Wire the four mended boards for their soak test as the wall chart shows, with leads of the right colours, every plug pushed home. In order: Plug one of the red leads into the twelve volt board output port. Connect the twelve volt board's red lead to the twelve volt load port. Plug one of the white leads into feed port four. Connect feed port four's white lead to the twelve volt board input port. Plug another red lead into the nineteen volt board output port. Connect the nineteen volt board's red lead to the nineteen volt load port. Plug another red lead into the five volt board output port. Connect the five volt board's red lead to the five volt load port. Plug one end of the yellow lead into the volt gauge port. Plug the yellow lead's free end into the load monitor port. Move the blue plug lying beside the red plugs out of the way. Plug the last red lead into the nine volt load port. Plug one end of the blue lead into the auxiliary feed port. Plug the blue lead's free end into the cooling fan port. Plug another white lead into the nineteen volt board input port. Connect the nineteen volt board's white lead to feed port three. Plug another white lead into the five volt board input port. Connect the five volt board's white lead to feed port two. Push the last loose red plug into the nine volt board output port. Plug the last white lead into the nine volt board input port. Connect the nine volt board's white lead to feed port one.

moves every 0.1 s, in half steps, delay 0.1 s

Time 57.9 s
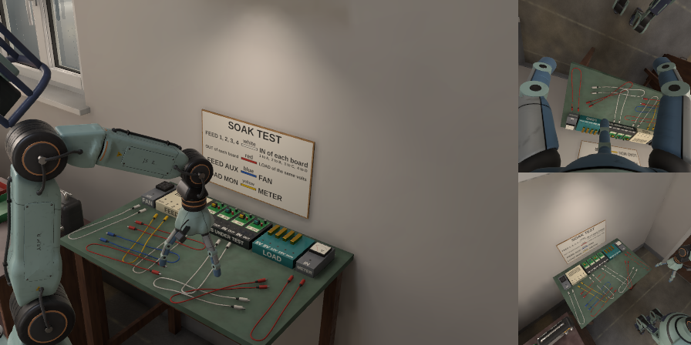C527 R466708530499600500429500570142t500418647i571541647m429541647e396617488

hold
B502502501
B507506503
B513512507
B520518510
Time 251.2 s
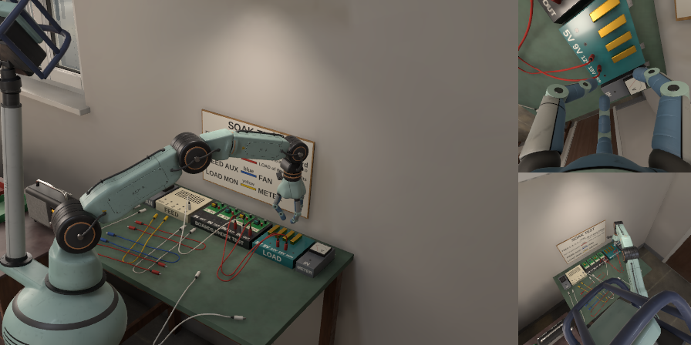C527 R532743643501600500600499493047t500479647i547527647m484509646e454669606

R488478483
R496494495
hold
hold
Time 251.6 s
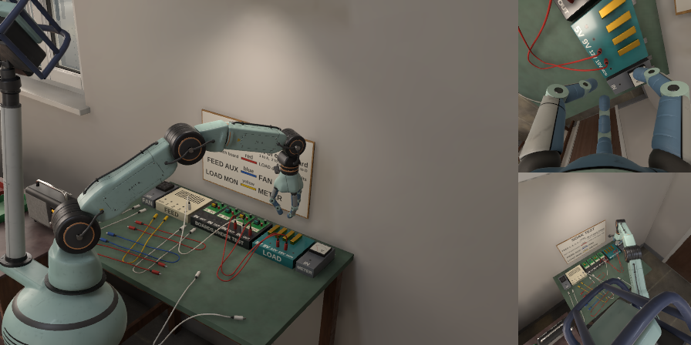C527 R530737640500600501600500491047t500479647i547527647m484509646e452662604

B499500500
B492504500
B480510500
B467517500
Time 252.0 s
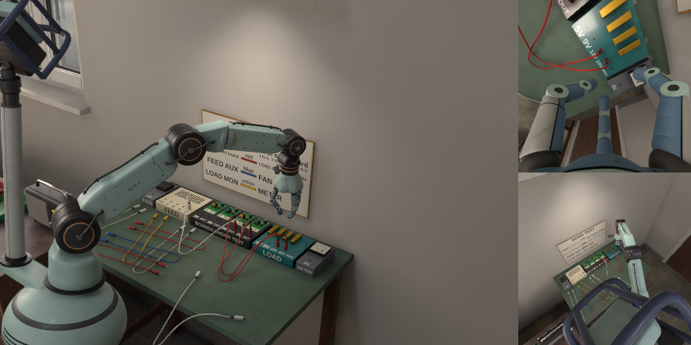C527 R529738639499600500600501491047t500479647i547527647m484509646e451663603

B457522501
B451526501
B451525501
B455523500
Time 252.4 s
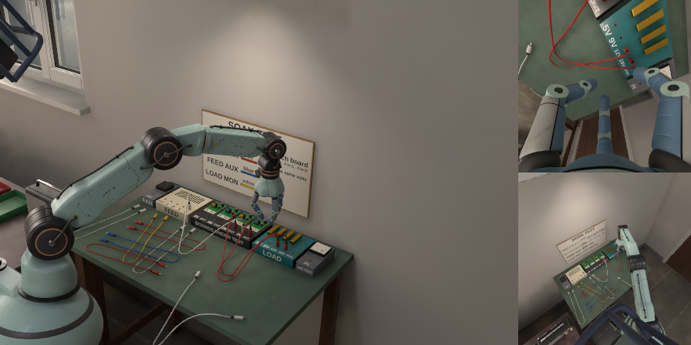C527 R511737630500600500600500491047t500479647i547527647m484509646e433663594

B464518500
B477512500
B491505501
hold
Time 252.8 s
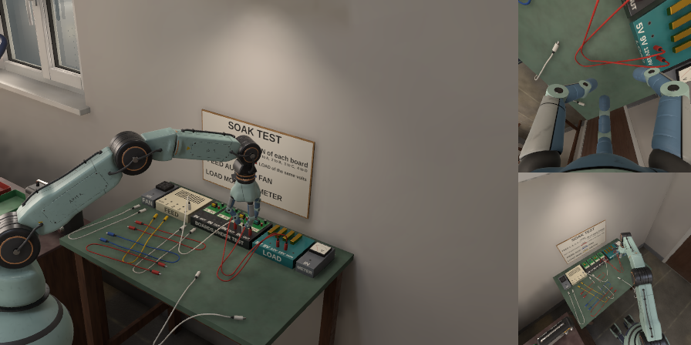C527 R494737621500600501600500491047t500479647i547527647m484509646e417663585

hold
hold
hold
hold
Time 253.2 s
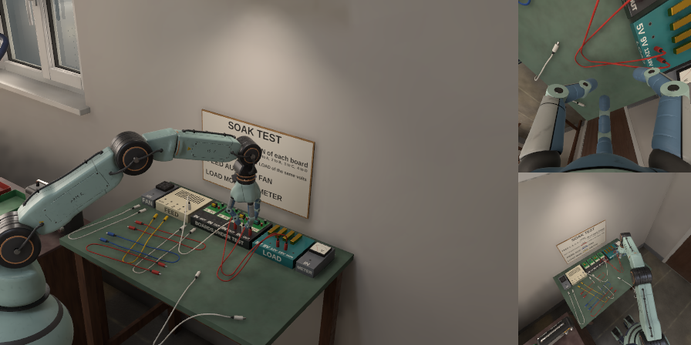C527 R495738622500600500600500491047t500479647i547527647m484509646e417663586

hold
R471504499500514500500
R437508496500528500500
R413508496500536500500
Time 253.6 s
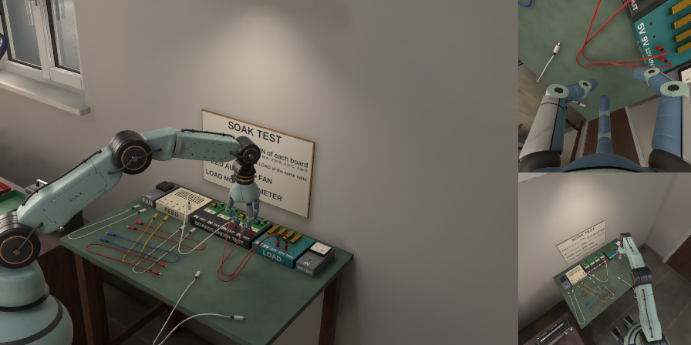C527 R493738622499600500599501487047t500479647i547527647m484509646e415660585

R403510496500542500500
R400510495500544500500
R400510495501542502500
R402512494499540503500
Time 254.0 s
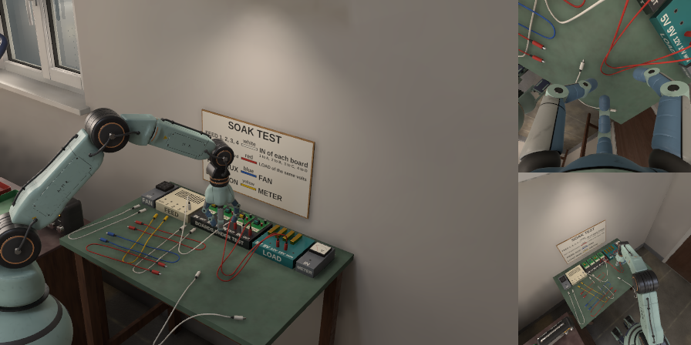C527 R472740621501600500591500458047t500479647i547527647m484509646e401644584

R403512496499540503500
R402512494501538502500
R400512495500538500500
R402510494500538500500
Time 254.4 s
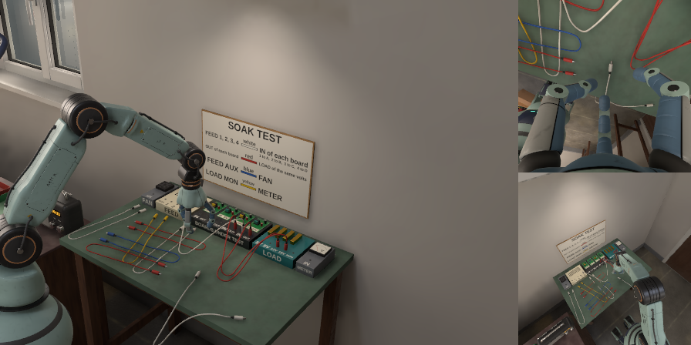C527 R450743620500600500574500433047t500479647i547527647m484509646e388634581

R400512495501536502500
R403514496499534503500
R407520496499534503500
R416540497501536502500
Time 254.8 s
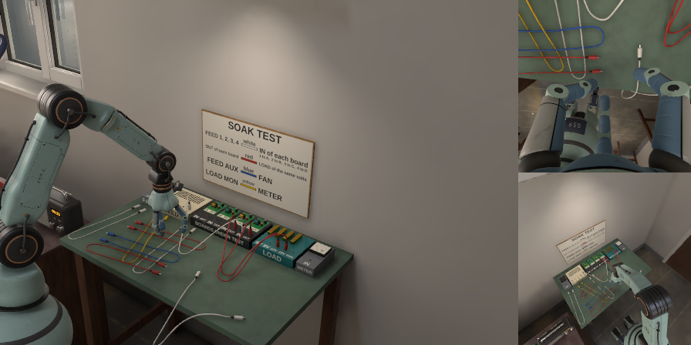C527 R428746619501600500553500415047t500479647i547527647m484509646e376627578

R433562496501538502500
R462582497501540502500
R485592500501540502500
R496586500500526500500
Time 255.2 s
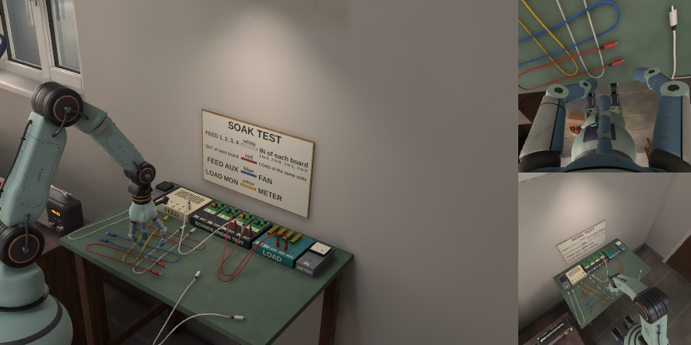C527 R414758618500600500526500404047t500479647i547527647m484509646e375628581

R500564500500508500500
R499536498
R500512500
hold
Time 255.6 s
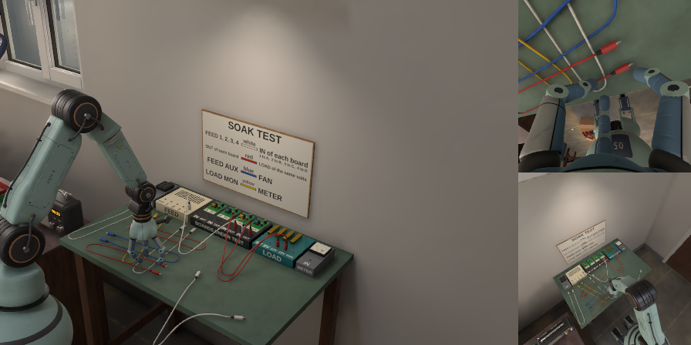C527 R413773618500600500515500401047t500479647i547527647m484509646e383635589

hold
R501518497501502502500
R503536497
R504534498
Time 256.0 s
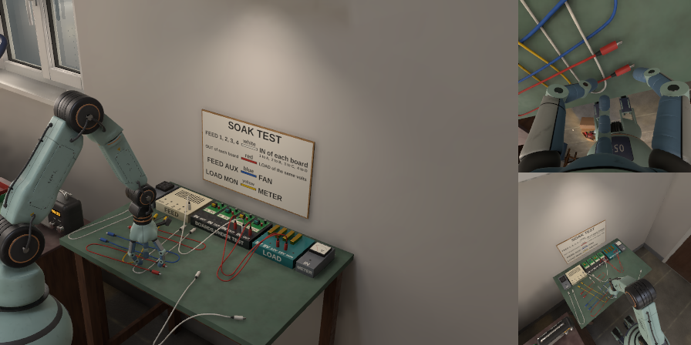C527 R413776618499600500514500401047t500479647i547527647m484509646e384636589

R502526499
R502516499
R502510499
R502508499
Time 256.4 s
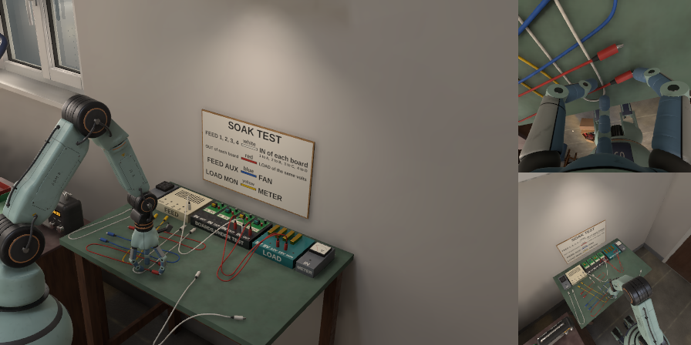C527 R414781618499600500514500401047t500479647i547527647m484509646e387639593

R504508498
hold
hold
R500502500
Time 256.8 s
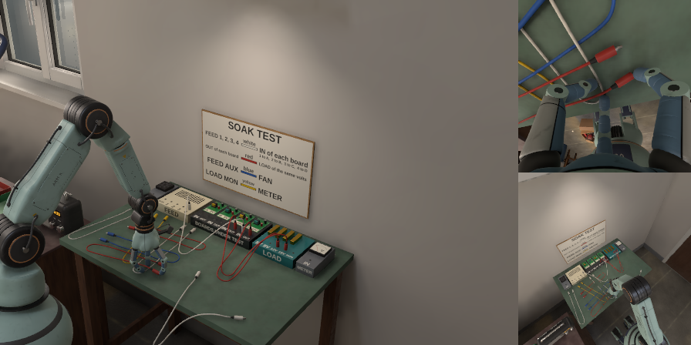C527 R415782617499600500514500401047t500479647i547527647m484509646e388640593

Ri499499500
hold
hold
Rt500502500m501499500
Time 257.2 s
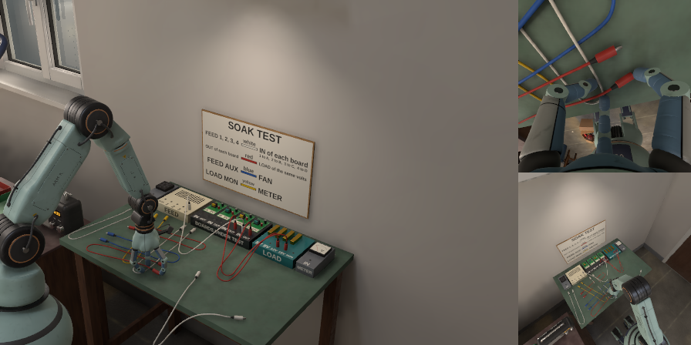C527 R415782617499600500514500401047t500479647i547527647m484509646e388640593

Rt500510501i498499500m507496501
Rt500511500
Rt500511499i498500500m508496499
Rt500507498m507496497
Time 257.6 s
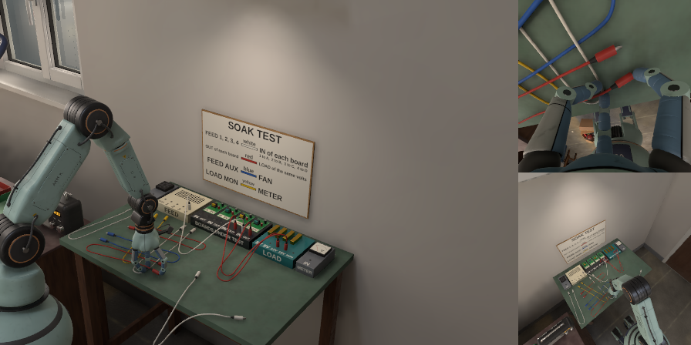C527 R415782617499600500514500401037t500489647i547527646m488506648e388640593

Ri499500500m505497498
hold
Ri500499501
hold
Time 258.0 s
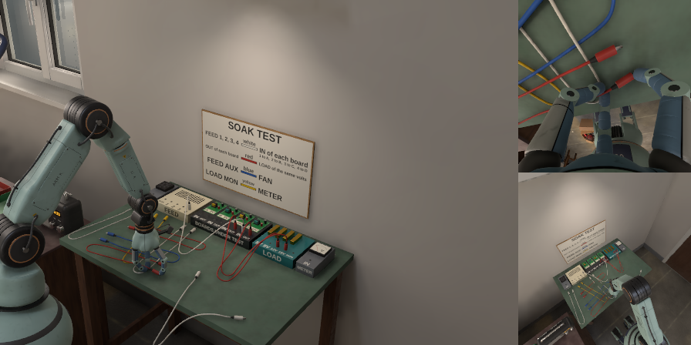C527 R415782617499600500514500401032t500492646i547528646m492505647e388640593

hold
Ri500498500
hold
Ri499499499
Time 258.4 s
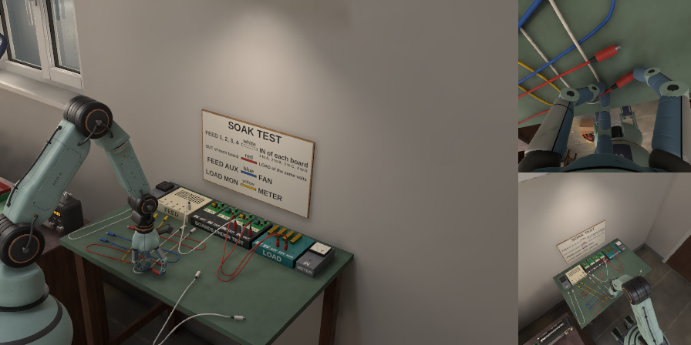C527 R415782617499600500514500401032t500492646i547527647m492505647e388640593

hold
R498500501508500494500i498500499
R496498500520500487500i498501500
R498498494519500479500i498501501
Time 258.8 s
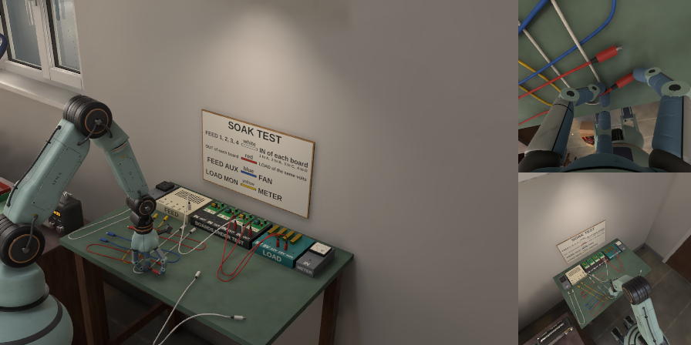C527 R414782618502600505514505401032t500492646i547527646m492505647e388640593

R497496497512500473500
R493496503506498469500i500500501
R494496502498498466500i501500500
R495498498491500465500
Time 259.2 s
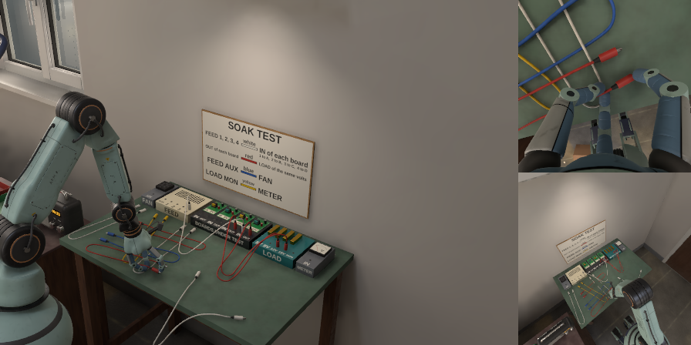C527 R414781618523596513517510402031t500492646i546528647m492505647e384637592

R494498501488500466500
R494498502484502468500
R494498502482502469500
R494500502481504471500
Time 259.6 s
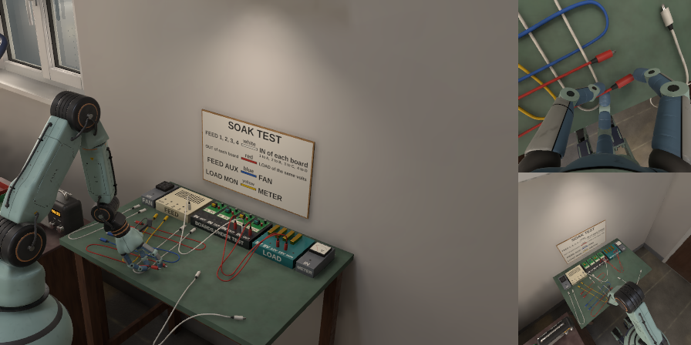C527 R414780618547588504517495402032t500492646i547528647m492505647e378639599

R495500504479506472500
R495502504477508471500
R495504504477510473500
R495504504478512475500
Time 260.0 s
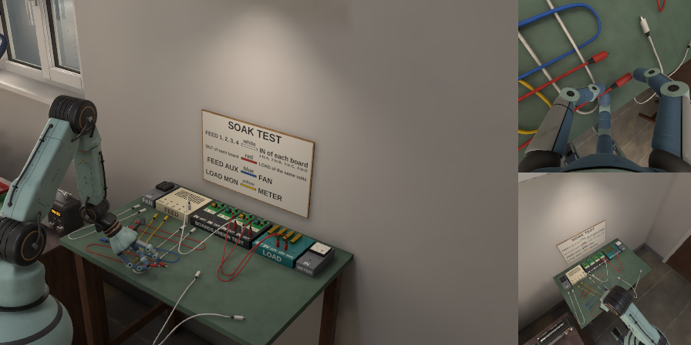C527 R414780618564576487509476403032t500492646i547528647m492505647e372646610

R498502505477514477500
R497502503479512483500
R498502501490506491500
hold
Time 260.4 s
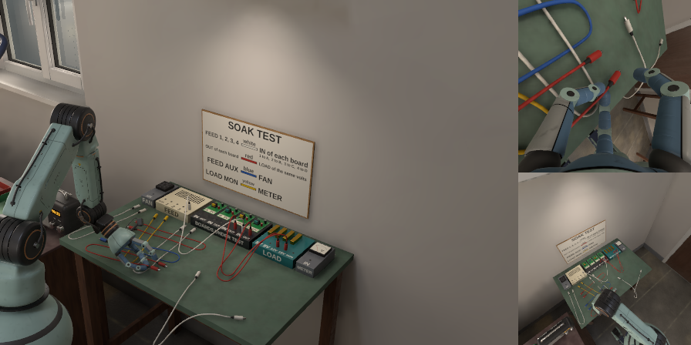C527 R413780618573562471497461408031t500492646i547528647m492505647e368655620

hold
hold
hold
R506500499
R509500496
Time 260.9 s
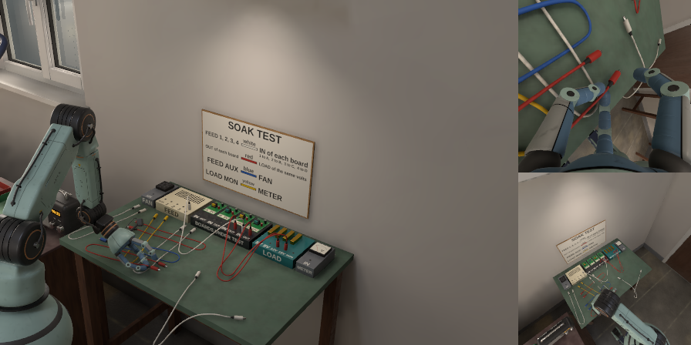C527 R413780618573562471496461408031t500492646i547528647m492505647e368656621

R507500497
hold
hold
hold
